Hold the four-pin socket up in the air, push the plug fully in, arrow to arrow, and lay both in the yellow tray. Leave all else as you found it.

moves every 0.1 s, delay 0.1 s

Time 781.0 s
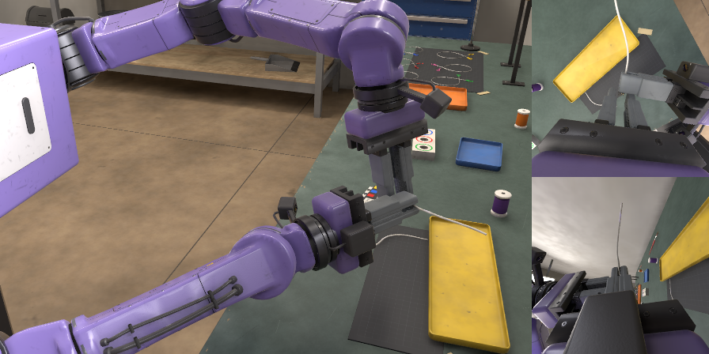C527 R549591409590487542521597487004e423609353 L545593415520597487410513458023e478544485

hold
L497502506500501500500
L492505518501504500500
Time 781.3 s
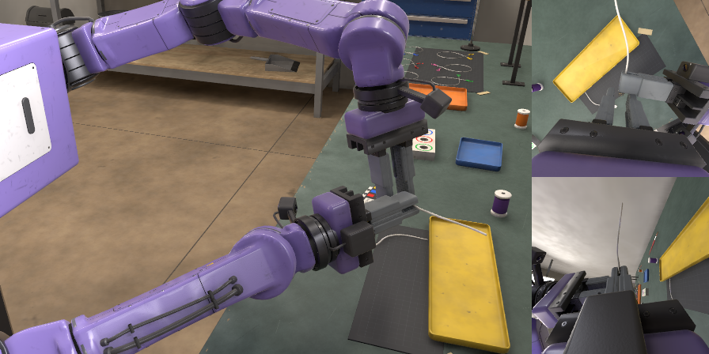C527 R549591409590487542521597487004e423609353 L545593415520597487410513458023e478544485

L490509527503512500500
L492513530507525500500
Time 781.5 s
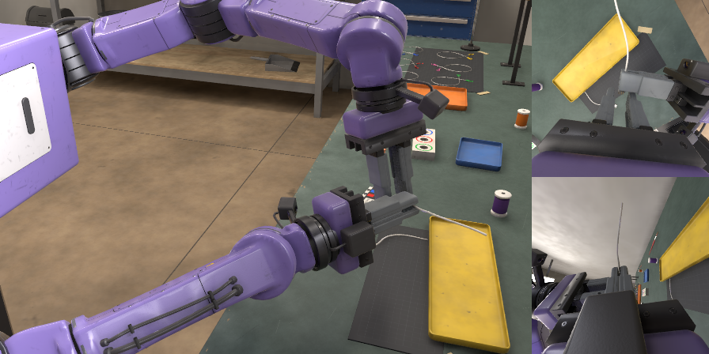C527 R549591409590487542521597487004e423609353 L544594416520597487410514459023e479544488

L494517527510537500500
L497520523511544501500
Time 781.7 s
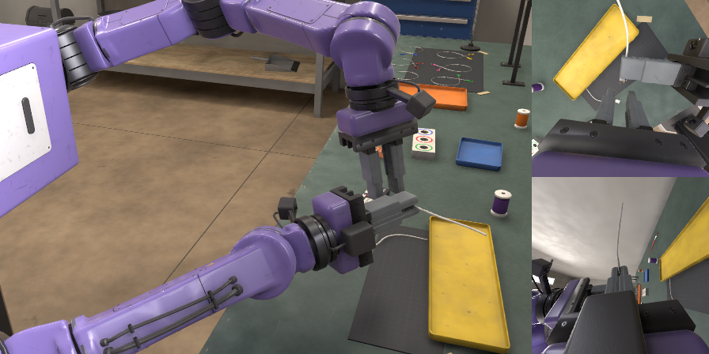C527 R549591409590487542521597487004e423609353 L542596421520597488406515468023e479543493

L499521520511547502500
L500522520510548502500
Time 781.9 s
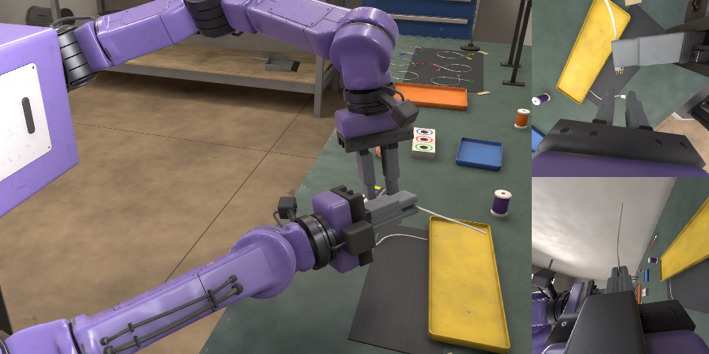C527 R549591409590487542521597487004e423609353 L542599425517598490402516492023e479544496

L500522520510548502500
L501523519509548502500
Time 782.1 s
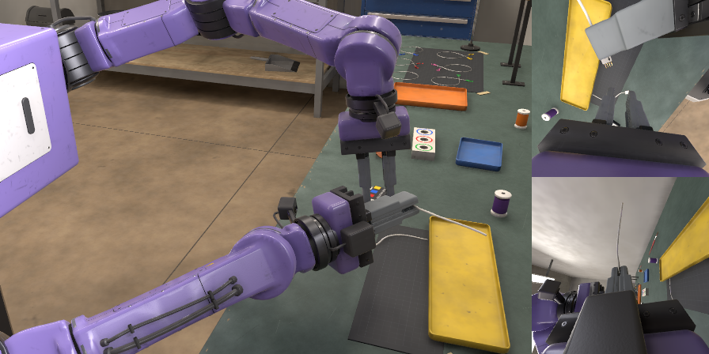C527 R549591409590487542521597487004e423609353 L542602428513599491403515518023e480545497

L501523517508548503500
L501524516508549504500
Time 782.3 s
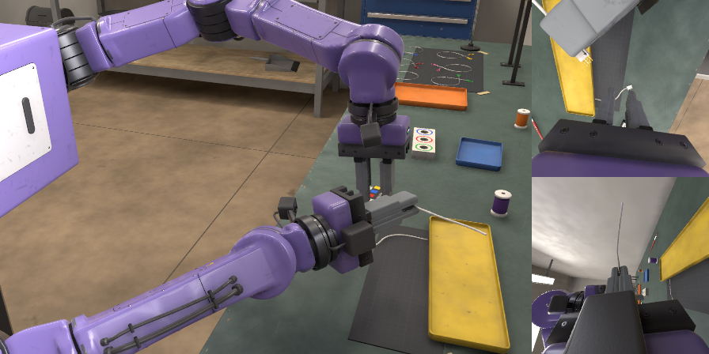C527 R549591409590487542521597487004e423609353 L542606431510599493411512544023e480546497

L500525514507549504500
L500526511506549504500
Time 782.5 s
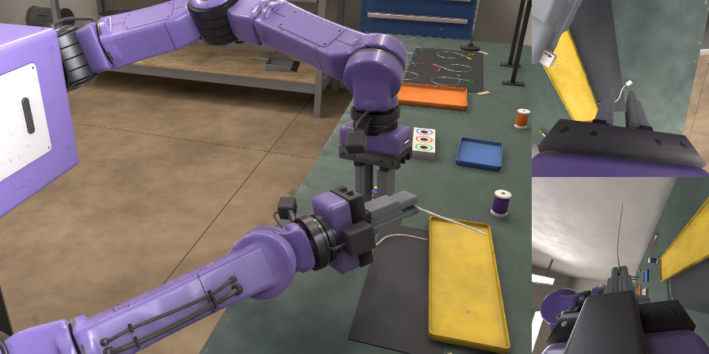C527 R549591409590487542521597487004e423609353 L542609434507600495425508566023e480548497

L500528508505543504500
L499530504503533503500
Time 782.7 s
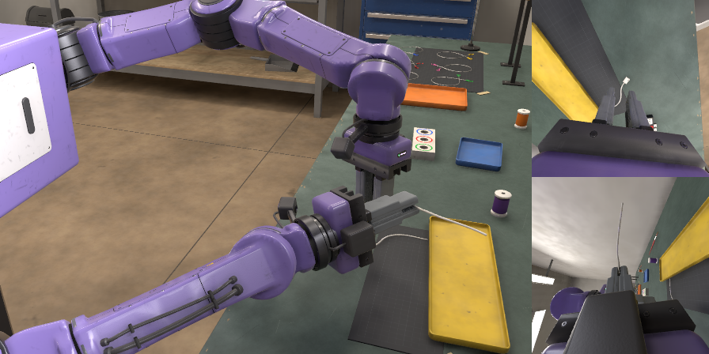C527 R549591409590487542521597487004e423609353 L542613436504600497446504584023e481549496

L500525502502522502500
L499517501
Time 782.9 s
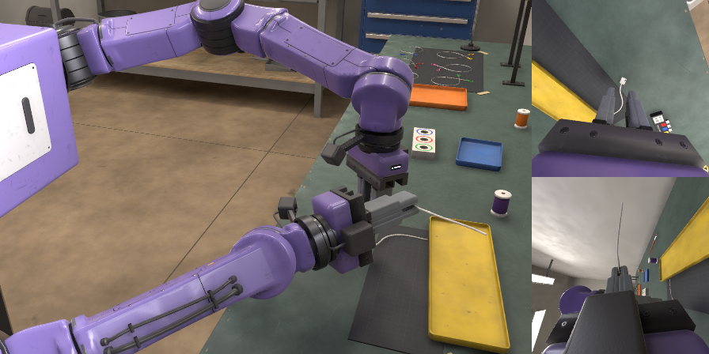C527 R549591409590487542521597487004e423609353 L542618437501600499465501594023e481552495

hold
hold
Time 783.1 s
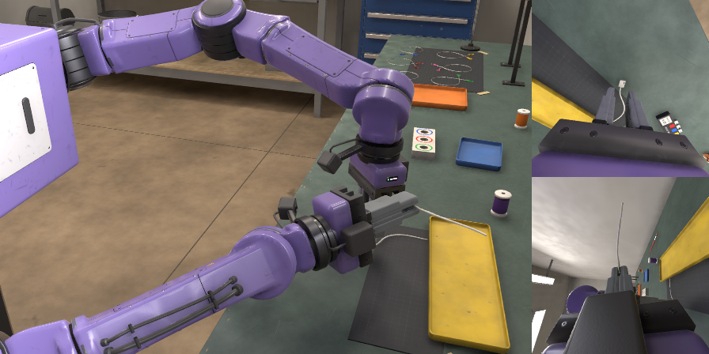C527 R549591409590487542521597487004e423609353 L542622437500600500473500596023e482553494

hold
hold
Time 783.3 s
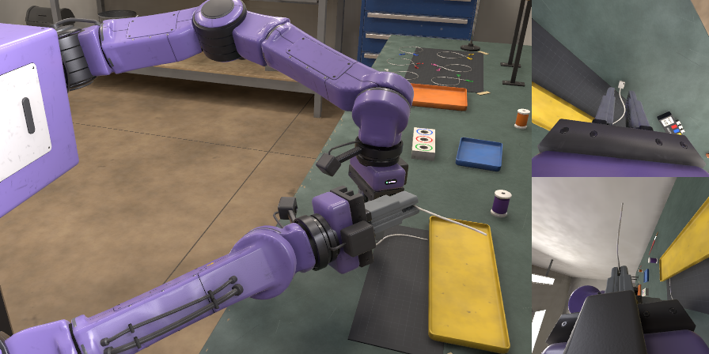C527 R549591409590487542521597487004e423609353 L542622437500600500474500597023e482554494

L502507500500503500494
L502514500500507500500
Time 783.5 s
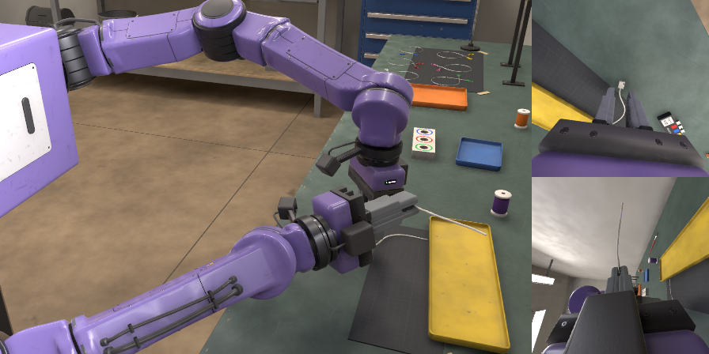C527 R549591409590487542521597487004e423609353 L542622437500600500474500597022e482554494

L502519500
L501519500
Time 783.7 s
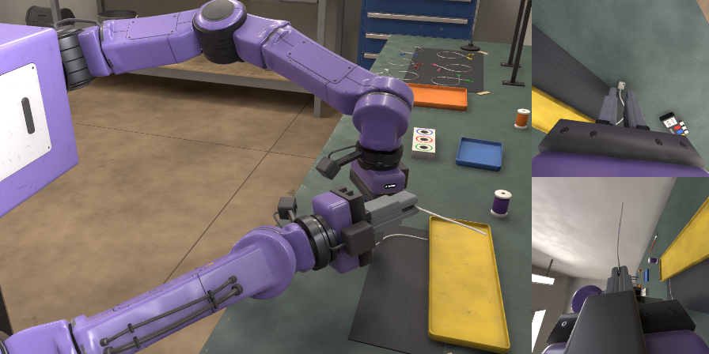C527 R549591409590487542521597487004e423609353 L542625437500600500478500598017e482555494

L500515500500502500500
L500509500
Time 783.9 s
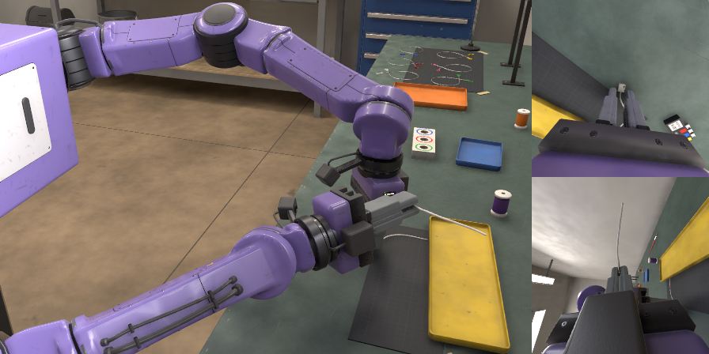C527 R549591409590487542521597487004e423609353 L543628437500600500480500598017e482556494

L500505500
hold
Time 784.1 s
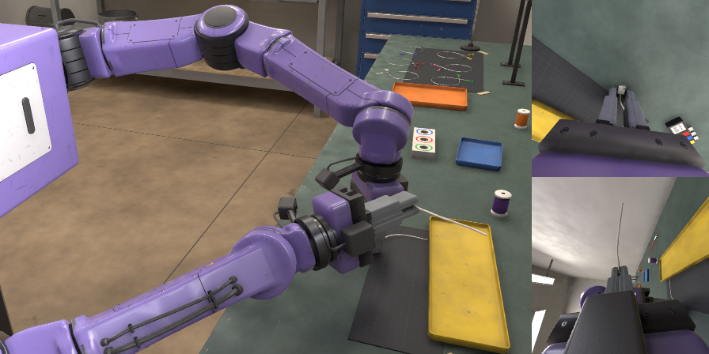C527 R549591409590487542521597487004e423609353 L543629437500600500481500598017e482557493

hold
L500501500500500500496
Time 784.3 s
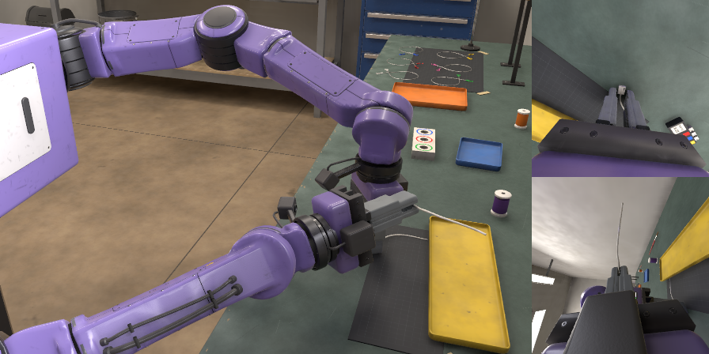C527 R548591409590487542521597487004e423609353 L543629437500600500481500598017e482557493

hold
hold
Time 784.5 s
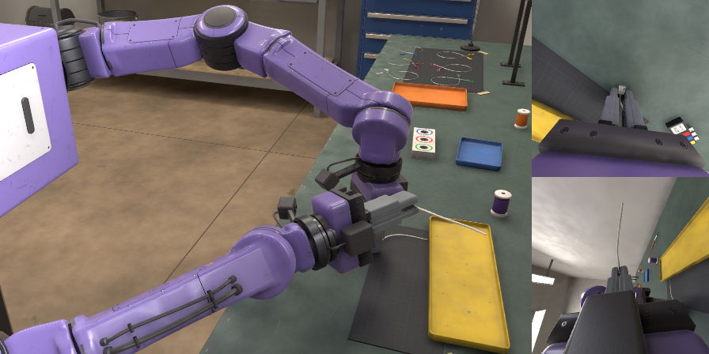C527 R549591409590487542521597487004e423609353 L543629437500600500481500598012e482557493

hold
L500501500500500500488
hold
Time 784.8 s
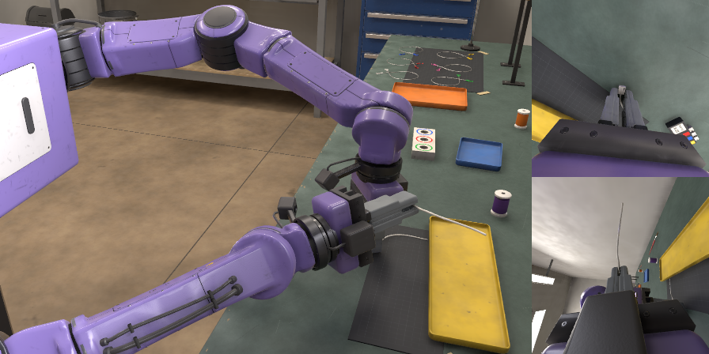C527 R549591409590487542521597487004e423609353 L543629437500600500481500598013e482557493

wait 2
L500496500
L500488500
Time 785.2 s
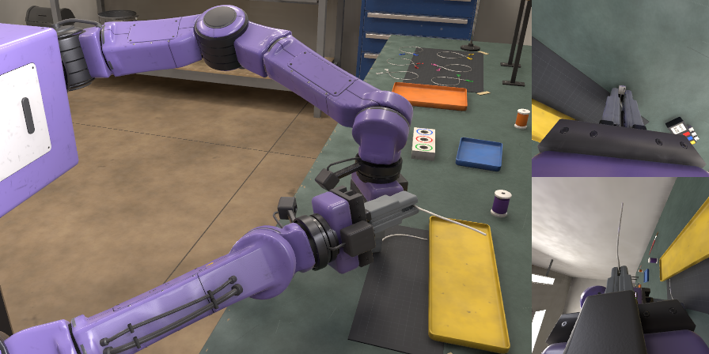C527 R549591409590487542521597487003e423609353 L543629437500600500481500598010e482557493

L500475500
L500462500
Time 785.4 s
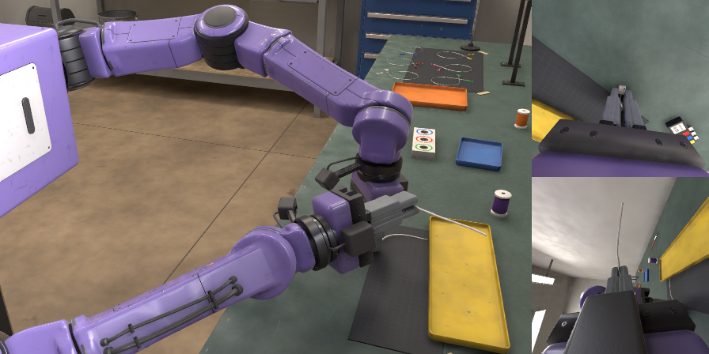C527 R549591409590487542521597487003e423609353 L543628437500600500481500598010e482557494

L499462500
L499473500
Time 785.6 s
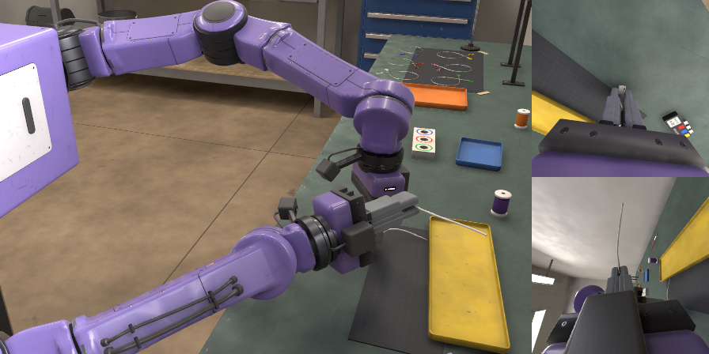C527 R549591409590487542521597487003e423609353 L543623437500600500481500598010e482554494

hold
hold
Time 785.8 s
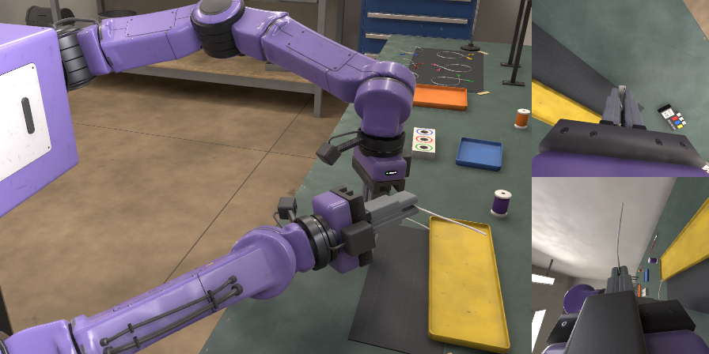C527 R548591409590487542521597487003e423609353 L542618437500600500481500598010e481552494

hold
hold
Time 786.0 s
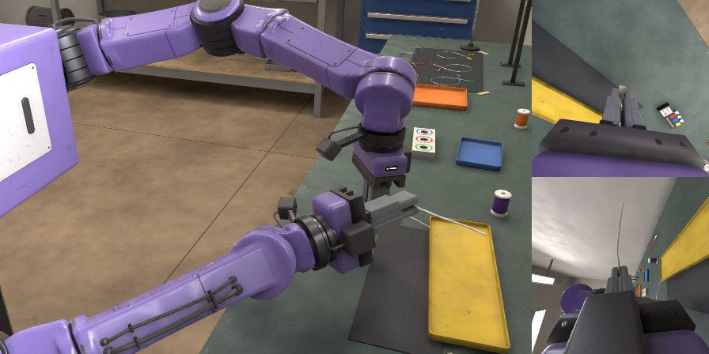C527 R549591409590487542521597487003e423609353 L542617437500600500481500598010e481551494

L500492499499484499500
L500485499497469497500
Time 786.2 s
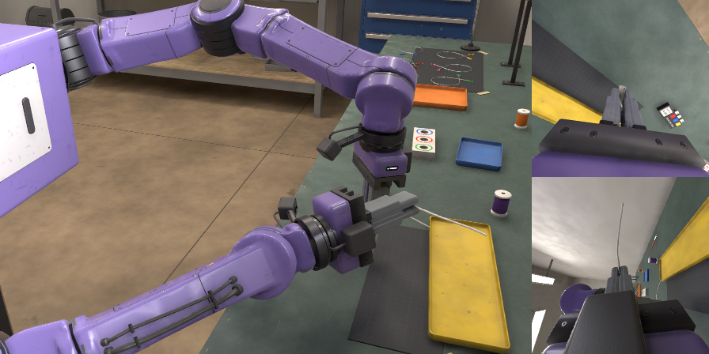C527 R549591409590487542521597487003e423609353 L543617437500600500481500598010e481551494

L500479498496456496500
L498477496494452496500
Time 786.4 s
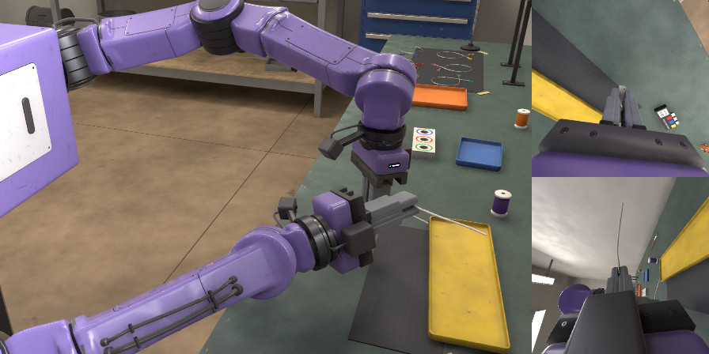C527 R549591409590487542521597487003e423609353 L543615437501600499469501595010e481550495

L496477494493450496500
L494478493493450497500
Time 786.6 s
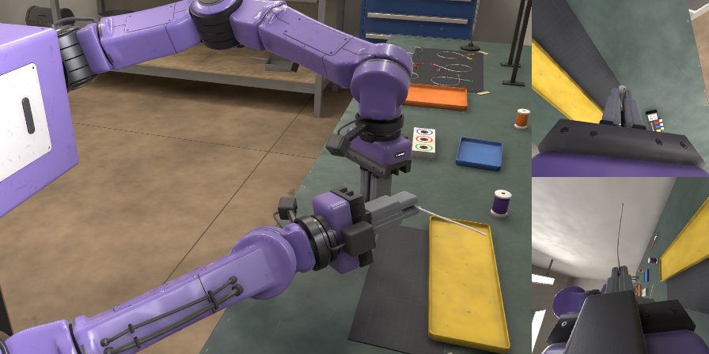C527 R549591409590487542521597487003e423609353 L543611437504600497445505584010e481548497

L494478492492449497500
L493478491491449498500
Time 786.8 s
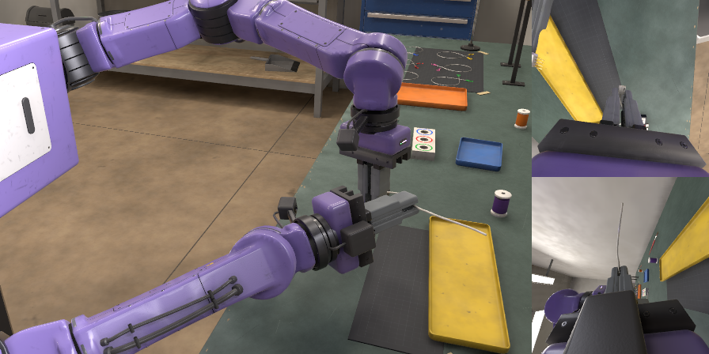C527 R549591409590487542521597487003e423609353 L542608436508600495425509565010e480547499

L493478490490449498500
L494479489490450499500
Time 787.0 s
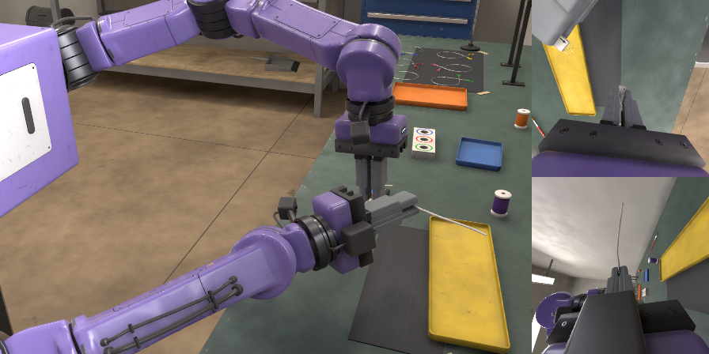C527 R549591409590487542521597487003e423609353 L541605434511599493410513542010e480545501

R499500502 L495480487489450499500
R498501504 L498481485489452500500
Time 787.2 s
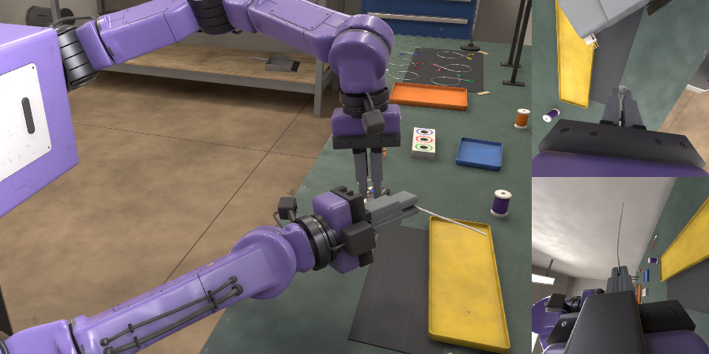C527 R549591409590487542521597487003e423609353 L540601432514599491402515515010e479544502

R497501506 L501485481490459500500
R497501507 L505488478491468500500
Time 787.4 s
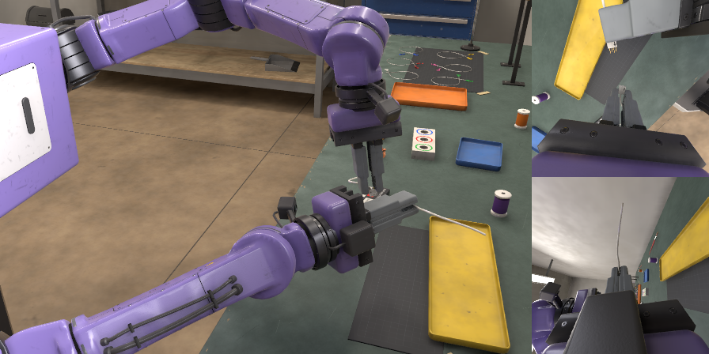C527 R548591410590487542521597487003e423609353 L539598430517598489402515487010e479543503

R498501506 L506492479494480500500
R498501504 L506495483
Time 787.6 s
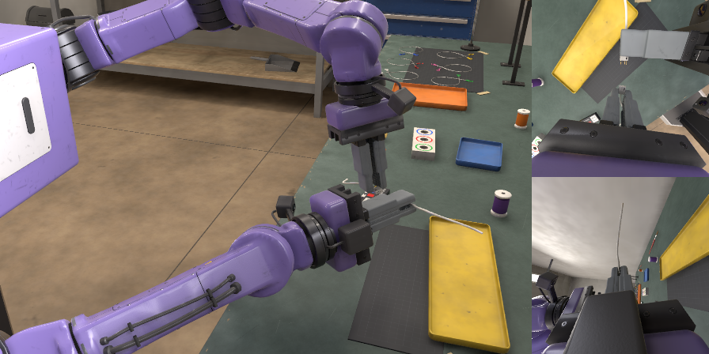C527 R548591411590487542521597487003e422610354 L540596427519597488407514467010e479542501

L504498489
R499500502
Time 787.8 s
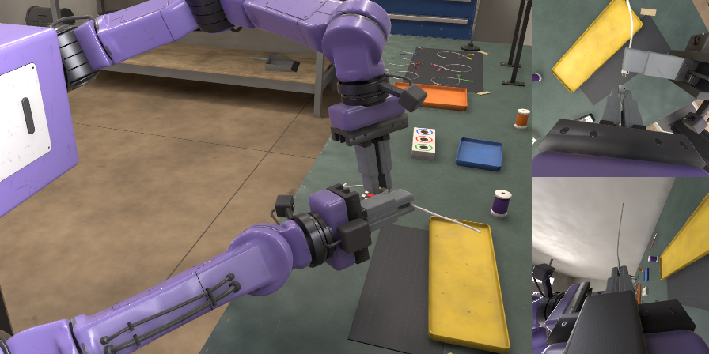C527 R548591411590487542521597487003e422611354 L541595424520597487410513459010e479542498

hold
hold
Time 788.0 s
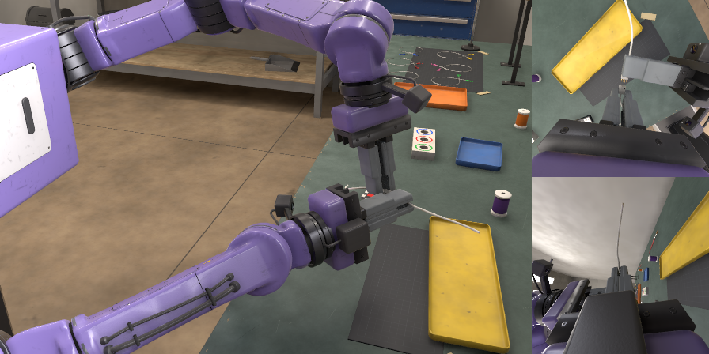C527 R548592412590487542521597487003e422611355 L541595423520597487410513458010e479543496

hold
hold
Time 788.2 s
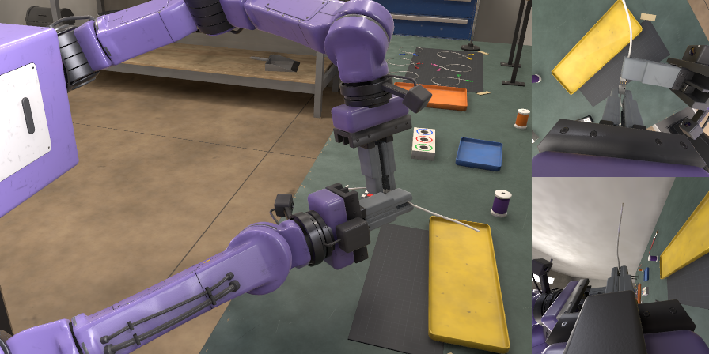C527 R547592412590487542521597487003e422611355 L541595423520597487410513458010e479543496

hold
R499501501
R498501503
R498501504
R498501505
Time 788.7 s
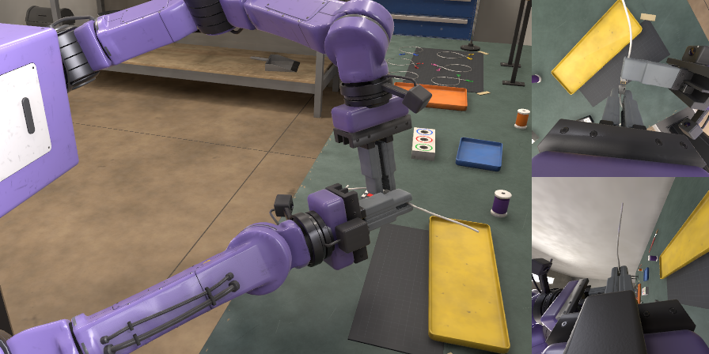C527 R547592412590487542521597487003e422611355 L541595423520597487410513458010e479543496

R498501505
R497501507
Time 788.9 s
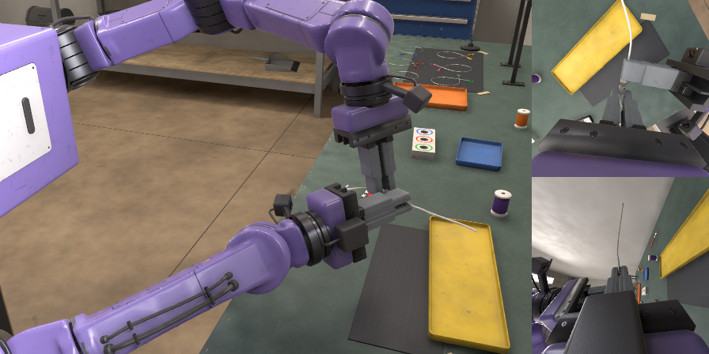C527 R547592413590487542521597487003e422612355 L541595423520597487410513458010e479543496

R496501509 L500499499
R495502510
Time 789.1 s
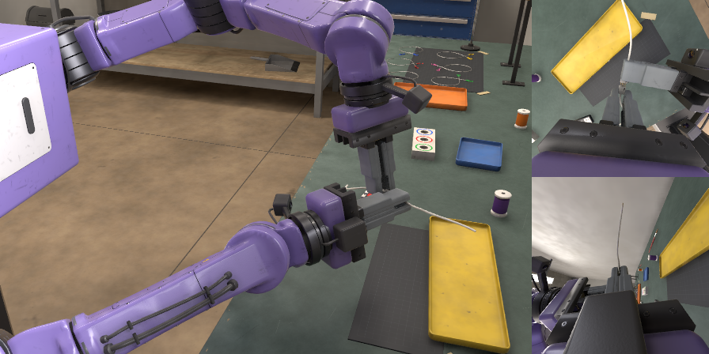C527 R547592413590487541521597487003e422612356 L541595423520597487410513458010e479543496

R495502512
R495502512 L501499497499500499500
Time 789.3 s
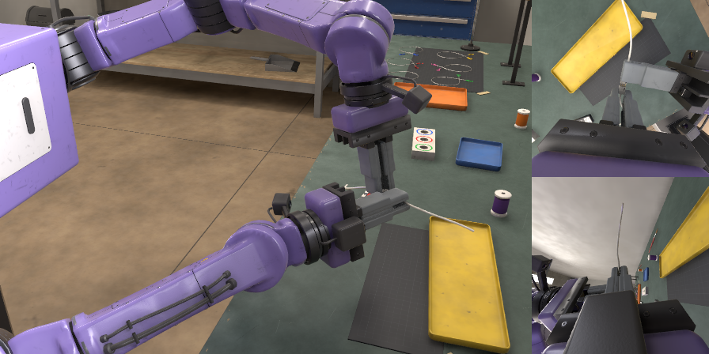C527 R547592414590487541521597487003e421613357 L541595423519597488410513458010e479542496

hold
R496501510 L501498496
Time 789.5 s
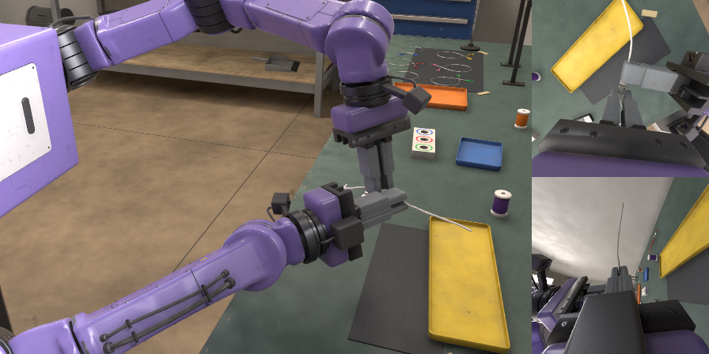C527 R546593414590486540520597487003e421614358 L541595424519597488410513458010e479542496

R497500507
R498499504
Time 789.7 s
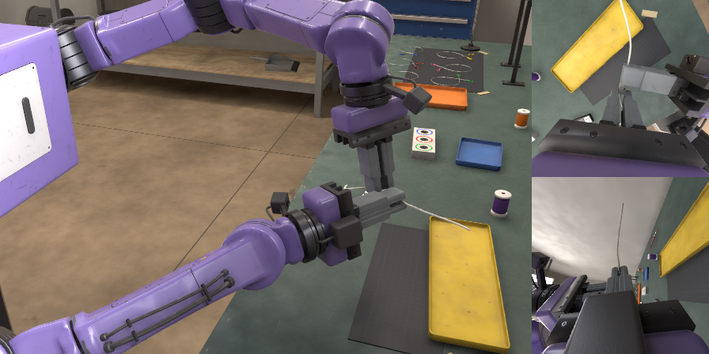C527 R546593415590486541520597487003e421614358 L541595423519597488410513458010e479542496

R500499500
R501498498
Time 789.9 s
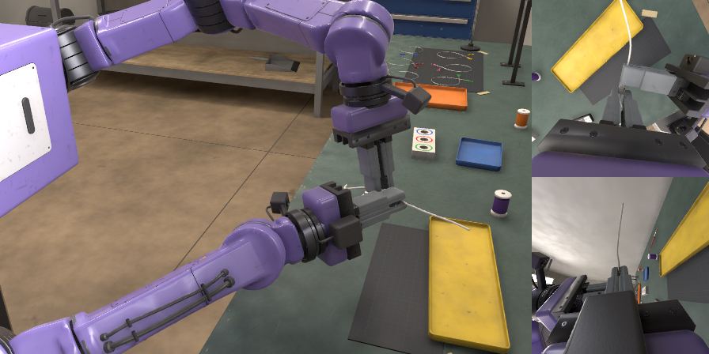C527 R546593415590486541520597487003e421614358 L541595423520597488410513458010e479542496

R501498496
R501499497
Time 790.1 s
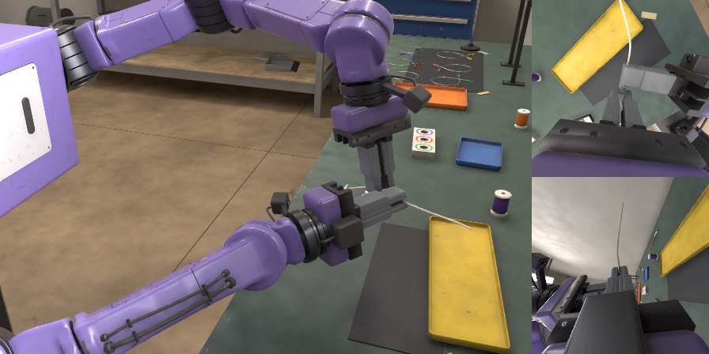C527 R546592414590486542521597487003e421613357 L541595423520597487410513458010e479542496

hold
hold
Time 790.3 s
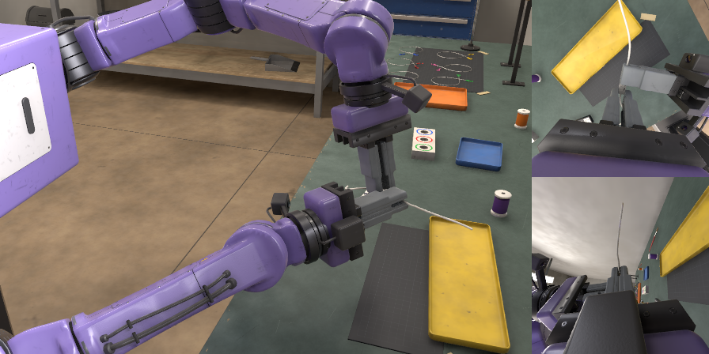C527 R546592414590486542521597487003e422613356 L541595423520597487410513458010e479543496

hold
hold
L500500500500500500510
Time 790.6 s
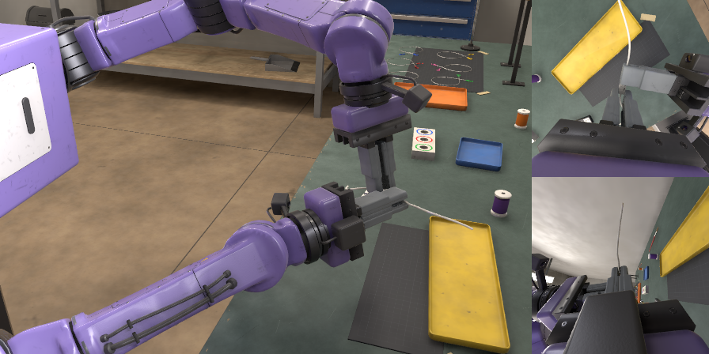C527 R546592414590486542521597487003e422612356 L541595423520597487410513458010e479543496

R500500500 L500500501499500499508
L500502502494501497500
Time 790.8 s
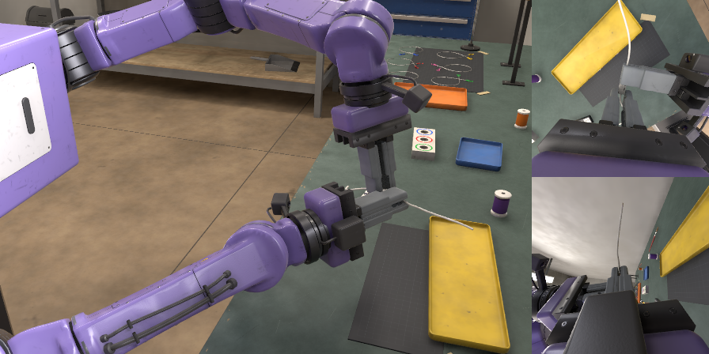C527 R546592414590487542521597487003e422612356 L541595423520597487410513458020e479543496

L500503503488502494500
L499504505483502492500
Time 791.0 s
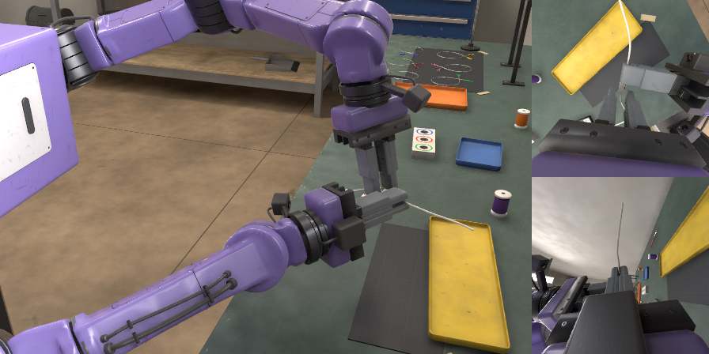C527 R547592414590487542521597487003e422612356 L541595423521597485410513458018e479543498

L498504505480503491500e499521551
L498504505479503490500
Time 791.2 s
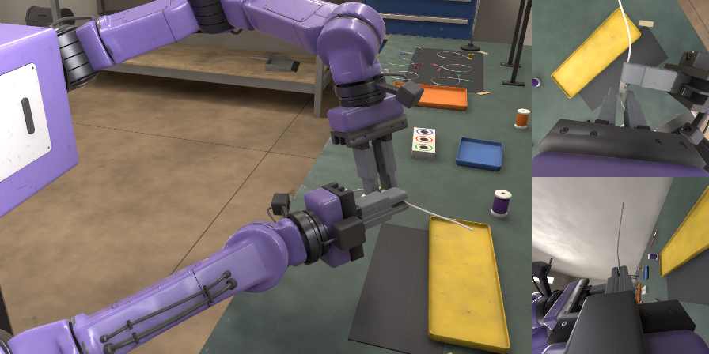C527 R546592414590487542521597487003e422612356 L541596423525594477410514458018e479544504

L498503505480503491500
L498502503485502493500
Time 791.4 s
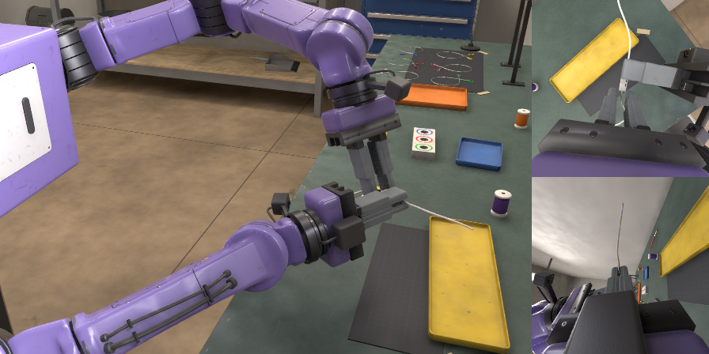C527 R546592414590487542521597487003e422612356 L541596424529590466410514458018e479548512

L499500502491501496482
L499500500
